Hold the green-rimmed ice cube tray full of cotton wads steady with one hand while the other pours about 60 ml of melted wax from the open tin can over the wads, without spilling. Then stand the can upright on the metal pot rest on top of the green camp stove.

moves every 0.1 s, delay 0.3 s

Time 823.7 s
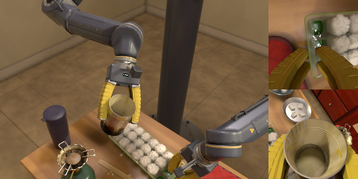C540 R486634379491570429404476489070e431595482 L536687371463590521439459568012e627606402

R460499472493501490500
R461501474494501491500
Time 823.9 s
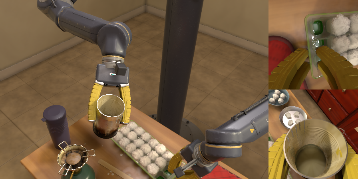C540 R478631373495566425402484492070e427592484 L536687371462590521439459568012e627606402

R468503479494502492500
R477505485495502494500
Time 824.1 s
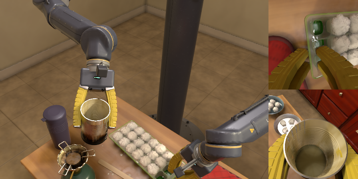C540 R470631367499563422401491494070e424590486 L536687371463590521439459568012e627606402

R486510491
R492515495500500499500
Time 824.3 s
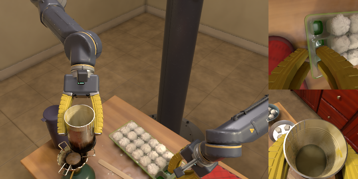C540 R462631362503559420400497495070e423590487 L536687371463590521439459568012e627606402

R497515497
R499512499e503503499
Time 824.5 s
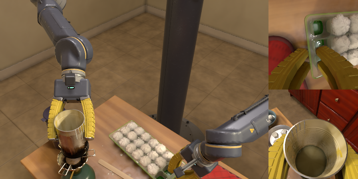C540 R459633360503557418400500496070e423590487 L536687371463590521439459568012e627606402

R500509501e502502500
R500507501e502502500
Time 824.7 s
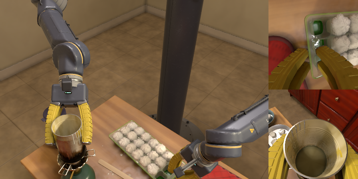C540 R458636359504558418400500495070e424591487 L536687371463590521439459568012e627606402

R500504500e501502500
Re501501500
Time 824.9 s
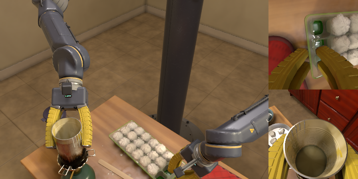C540 R458638359504558418400500495070e424591487 L536687371463590521439459568012e627606402

hold
hold
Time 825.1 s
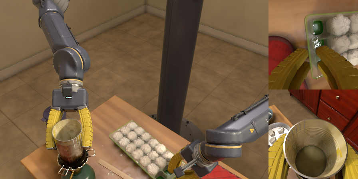C540 R458639359504557418400500496070e425592487 L536687371463590521439459568012e627606402

hold
hold
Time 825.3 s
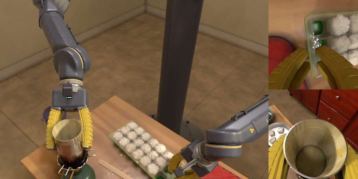C540 R458639359504557418400500496070e425592487 L536687371463590521439459568012e627606402

hold
hold
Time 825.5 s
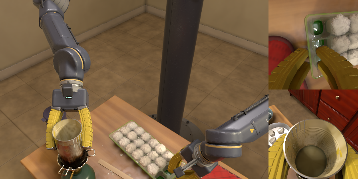C540 R458639359504557418400500496070e425592487 L536687371463590521439459568012e627606402

hold
hold
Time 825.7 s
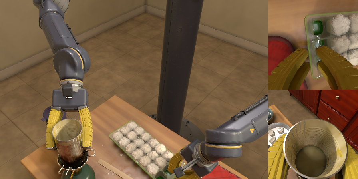C540 R458639359504557418400500496070e425592487 L536687371463590521439459568012e627606402

hold
hold
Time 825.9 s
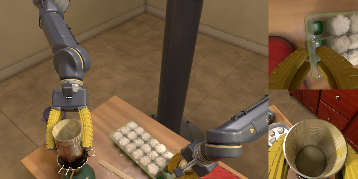C540 R458639359504557418400500496070e425592487 L536687371463590521439459568012e627606402

hold
hold
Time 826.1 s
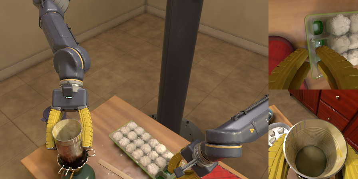C540 R458639359504557418400500496070e425592487 L536687371463590521439459568012e627606402

hold
hold
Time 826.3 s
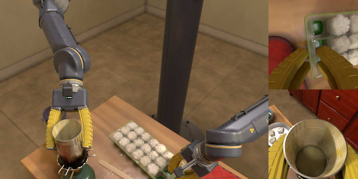C540 R458639359504557418400500496070e425592487 L536687371463590521439459568012e627606402

hold
hold
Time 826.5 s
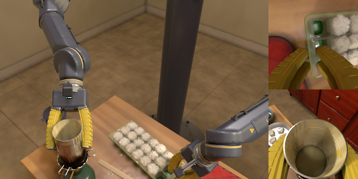C540 R458639359504557418400500496070e425592487 L536687371463590521439459568012e627606402

hold
hold
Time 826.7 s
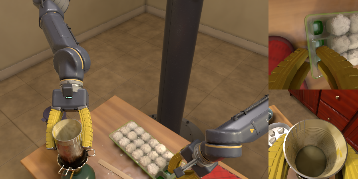C540 R458639359504557418400500496070e425592487 L536687371463590521439459568012e627606402

hold
R500502500500500500529 L500501500500500500511
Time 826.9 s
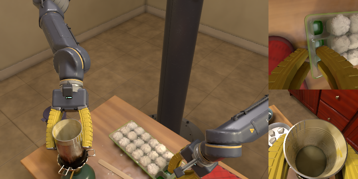C540 R458639359504557418400500496070e425592487 L536687371463590521439459568012e627606402

hold
hold
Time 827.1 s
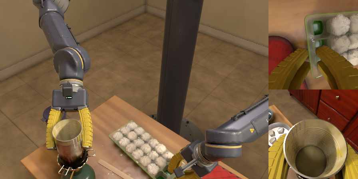C540 R458639359504557418400500496070e425592487 L536687371463590521439459568012e627606402

hold
hold
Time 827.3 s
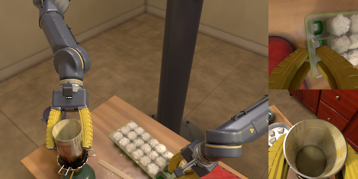C540 R458639359504557418400500496070e425592487 L536687371462590521439459568012e627606402

hold
R500499501500500500509 L500498499
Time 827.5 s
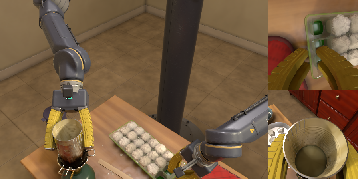C540 R458639359504558418400500496092e425592487 L536687371463590521439459568024e627606402

R500496503 L502494498
R499493508 L505489497
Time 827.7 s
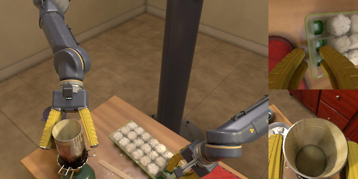C540 R458639359504557418400500496101e425592487 L536687371463590521439459568025e627606402

R498488514 L507483496
R499484519 L508478496500500500540
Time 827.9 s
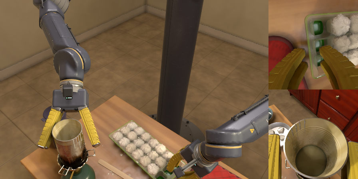C540 R458639360504557418400500495110e424592487 L536686371463590521439459568025e628605402

R500480523 L507476497500501500540
R499478526e482492519 L507474496500501500540
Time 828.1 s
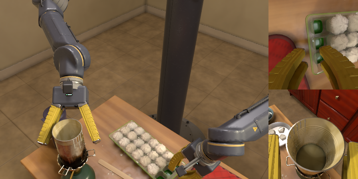C540 R458636363503557418400500496110e422592490 L537682370463590520439459568025e630603401

R498477527e481490519 L506468496501500500540
R499478526 L506464496501500500540
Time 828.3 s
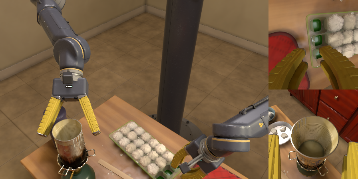C540 R458632368503557418400500496110e419591494 L539677369463591520439460568025e633600399

R499480522 L505465497500500500540e512485494
R499484518 L504471498500500500540
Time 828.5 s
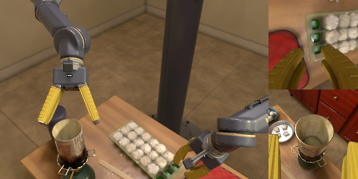C540 R457627374503557418400500496110e415589498 L540670368463591520439460568043e636597397

R500489512 L503480499501500500540
R500494506 L502489499
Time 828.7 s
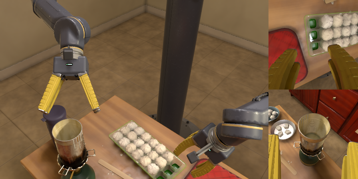C540 R457622379503557418400500496110e412587502 L542662367463591520439460568070e638593396

R500498502 L501496500
L500499500
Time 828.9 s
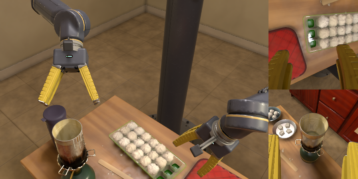C540 R457620382503557418400500496110e410587504 L542657367463591520439460568097e640591395

R500500500
hold
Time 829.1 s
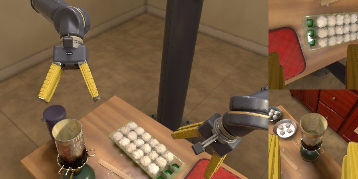C540 R457619382503557418400500496110e410586504 L543656367463590520439459568110e640590395

hold
hold
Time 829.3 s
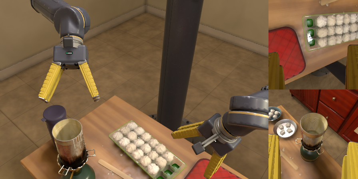C540 R457619382504557418400500496110e410586505 L543656367463590520439459568110e640590395

hold
hold
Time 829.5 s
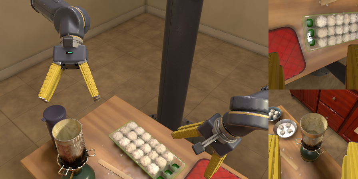C540 R457619382504557418400500496110e410586504 L543656367463590521439459568110e640590395

hold
hold
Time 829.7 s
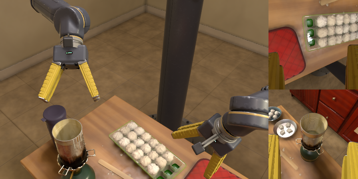C540 R457619382504557418400500496110e410586504 L543656367463590521439459568110e640590395

hold
hold
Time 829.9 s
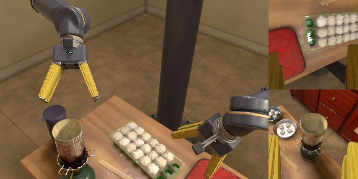C540 R457619382504557418400500496110e410586504 L543656367463590521439459568110e640590395

hold
hold
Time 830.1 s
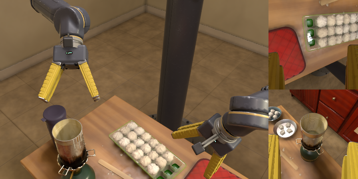C540 R457619382504557418400500496110e410586504 L543656367463590521439459568110e640590395

hold
hold
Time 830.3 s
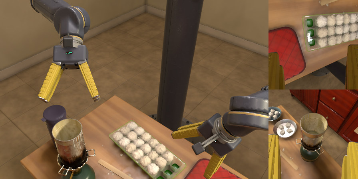C540 R457619382504557418400500496110e410586504 L543656367463590521439459568110e640590395

hold
hold
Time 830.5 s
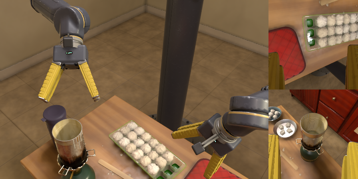C540 R457619382504557418400500496110e410586504 L543656367463590521439459568110e640590395

hold
hold
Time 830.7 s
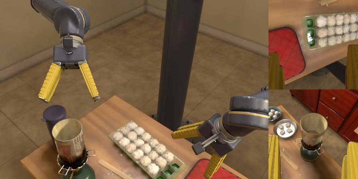C540 R457619382504557418400500496110e410586504 L543656367463590521439459568110e640590395

hold
hold
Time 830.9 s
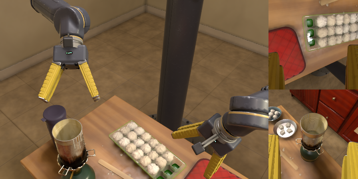C540 R457619382504557418400500496110e410586504 L543656367463590521439459568110e640590395

hold
hold
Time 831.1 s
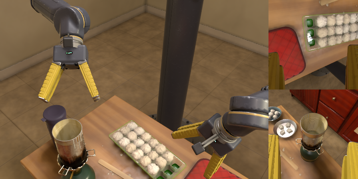C540 R457619382504557418400500496110e410586504 L543656367463590521439459568110e640590395

hold
hold
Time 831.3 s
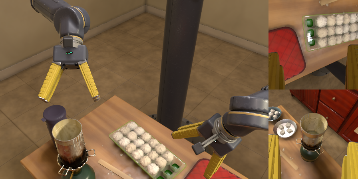C540 R457619382504557418400500496110e410586504 L543656367463590521439459568110e640590395

done
